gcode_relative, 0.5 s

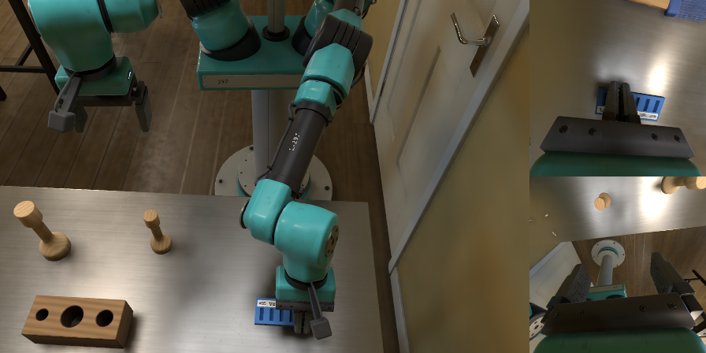R 674 -281 289, 0 0 -100, 0 -100 0, 94. L 908 23 27, 39 -2 -92, -5 -100 0, 4. Camera 1161 -40 773, -61 0 -79, 1 100 -1

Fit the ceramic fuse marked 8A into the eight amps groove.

T2 G91 G1 X-1.5 Y-0.6 Z4.9 A0.0 B0.0 C0.2 S18.9
